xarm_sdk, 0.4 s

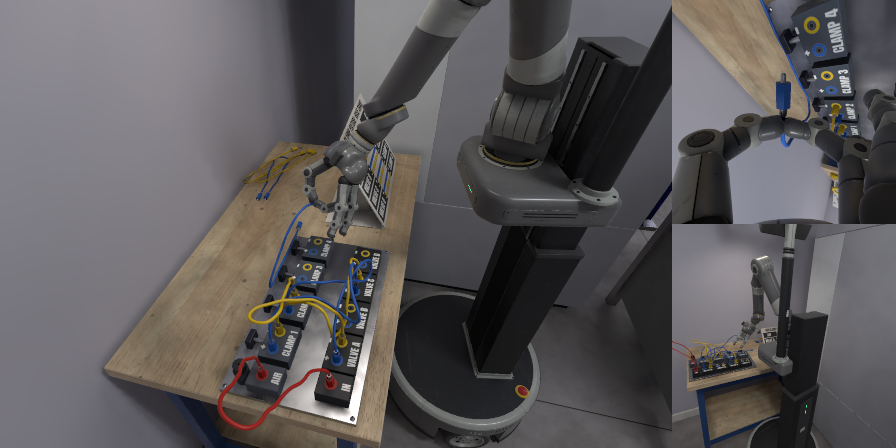R 536 88 204, 60 22 -77, -69 63 -35, 0, tips 0 -12 160, 30 95 176, 0 8 161, -30 94 176. Base. Camera 430 793 747, 6 -76 -65, -100 -6 -2
arm.set_servo_cartesian([536.1, 87.6, 204.1, -155.5, 31.8, -119.2])
arm.set_gripper_position(0)
arm.move_thumb(0.0, -11.8, 159.7)
arm.move_index(30.3, 94.6, 176.4)
arm.move_middle(0.0, 8.3, 160.8)
arm.move_ring(-30.3, 93.9, 176.4)
base.move(0.0, 0.0, 0.0)

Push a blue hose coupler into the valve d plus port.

arm.set_servo_cartesian([489.6, 117.7, 197.6, -173.3, 30.3, -118.5])
arm.move_thumb(0.0, 7.2, 145.7)
arm.move_index(30.3, 94.5, 176.5)
arm.move_middle(0.0, -19.5, 139.7)
arm.move_ring(-30.3, 94.3, 176.9)
